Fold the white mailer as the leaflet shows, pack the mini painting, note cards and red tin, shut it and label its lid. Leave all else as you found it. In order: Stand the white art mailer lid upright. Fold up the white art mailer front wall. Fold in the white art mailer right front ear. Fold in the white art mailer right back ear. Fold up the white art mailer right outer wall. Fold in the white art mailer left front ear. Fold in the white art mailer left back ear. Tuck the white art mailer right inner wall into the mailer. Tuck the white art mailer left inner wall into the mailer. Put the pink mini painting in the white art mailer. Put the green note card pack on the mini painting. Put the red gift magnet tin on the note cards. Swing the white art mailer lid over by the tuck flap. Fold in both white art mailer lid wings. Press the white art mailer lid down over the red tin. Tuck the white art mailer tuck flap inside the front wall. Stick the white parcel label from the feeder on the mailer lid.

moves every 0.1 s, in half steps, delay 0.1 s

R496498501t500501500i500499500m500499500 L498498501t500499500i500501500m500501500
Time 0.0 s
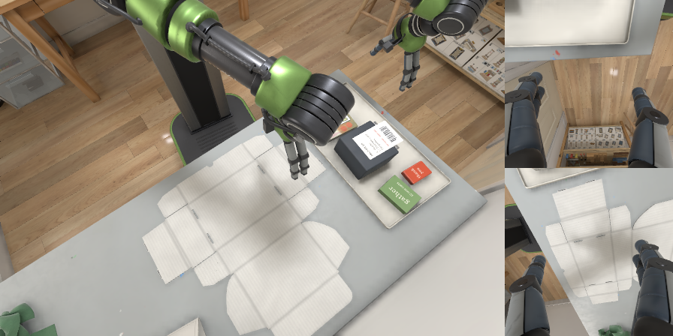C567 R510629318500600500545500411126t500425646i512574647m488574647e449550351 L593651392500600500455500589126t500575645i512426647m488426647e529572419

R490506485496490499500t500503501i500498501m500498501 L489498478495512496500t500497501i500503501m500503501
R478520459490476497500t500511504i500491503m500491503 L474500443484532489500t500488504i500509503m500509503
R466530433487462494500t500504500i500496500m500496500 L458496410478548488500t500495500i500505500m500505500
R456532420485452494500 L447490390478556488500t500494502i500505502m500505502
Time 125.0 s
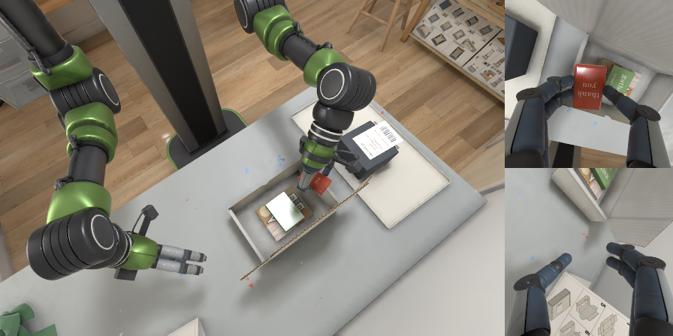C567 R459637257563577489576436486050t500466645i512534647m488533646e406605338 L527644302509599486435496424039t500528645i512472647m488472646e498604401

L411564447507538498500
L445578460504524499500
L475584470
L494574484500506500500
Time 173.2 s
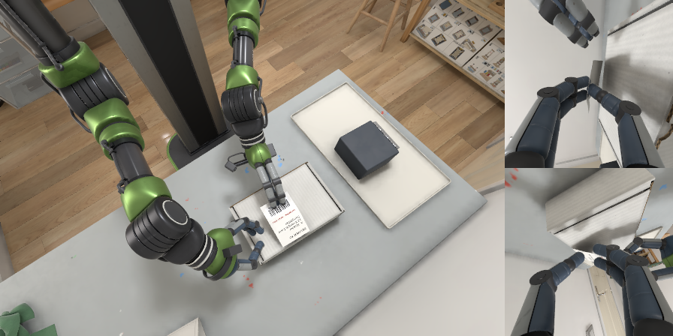C567 R494645269557576531474480595012t500485646i512514646m488514647e410604340 L506645290535522409492598520000t500506645i512494646m488493646e487607424

L494526513534500513500
L494528515539500515500
L493528517543500516500
L493524517545500516500
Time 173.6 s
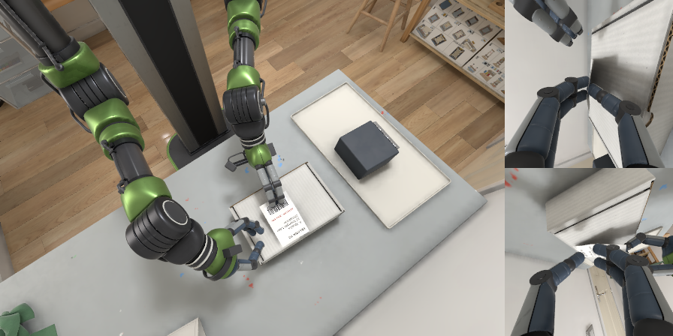C567 R494645269557576531474481595012t500485646i512514646m488514647e410604340 L505650292533539414486592536000t500506645i512494646m488493646e487607421

L493522517547500517500
L492520514543500516500
L494514513534500513500
L495508511
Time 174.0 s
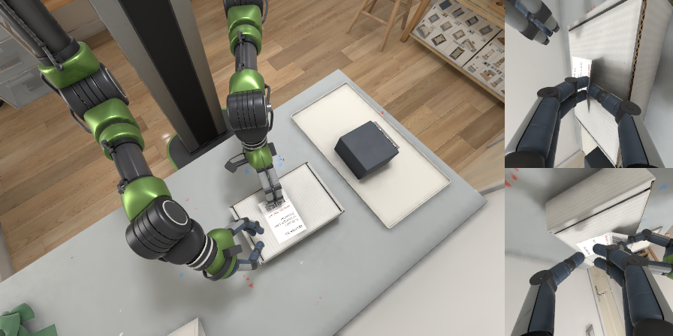C567 R494645269557576531474481595012t500485646i512514646m488514647e410604340 L504654295529561426478579557000t500506645i512494646m488493646e488606413

hold
hold
Lt500488494i500513494
hold
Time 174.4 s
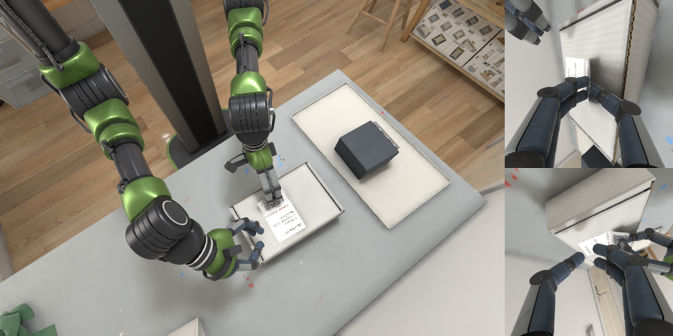C567 R494645269557576531474481595012t500485646i512514646m488514647e410604340 L503655296527566430476575561000t500506645i512493647m488493646e488606411

hold
L497498503499498498500
L496496505495496495500
L496494507494496492500
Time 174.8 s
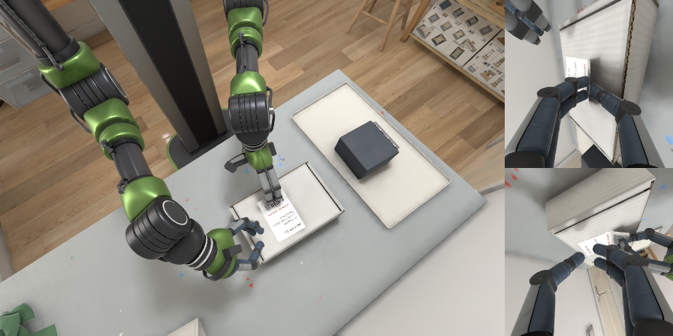C567 R494645269557576531474480595012t500485646i512514646m488514647e410604340 L503655296528565430476576561000t500506645i512494646m488493646e488606411

L495492509494496492500
L496494507497496495500
L496500505502498499500
L497504503506498502500
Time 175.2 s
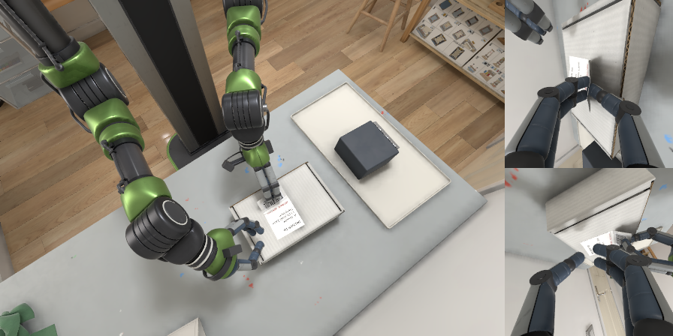C567 R494645269557576531474481595012t500485646i512514646m488514647e410604340 L503654297531563429478578559000t500506645i512494646m488493646e488606413

L498506501507500504500
L499504502
L499502502504500501500
hold
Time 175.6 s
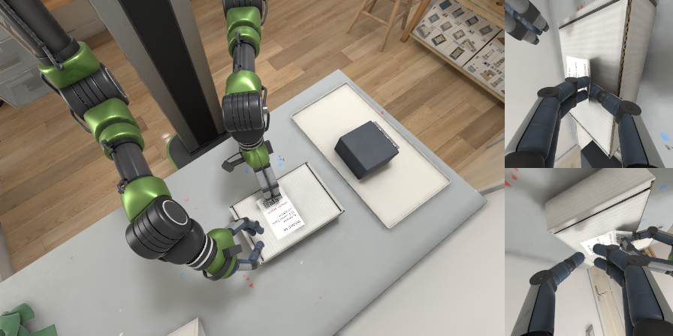C567 R494645269557576531474481595012t500485646i512514646m488514647e410604340 L503655297531565431477576561000t500506645i512494646m488493646e488606411

hold
hold
R531514517498498499500t500498500i500501500m500501500
R560530531i500502500m500502500
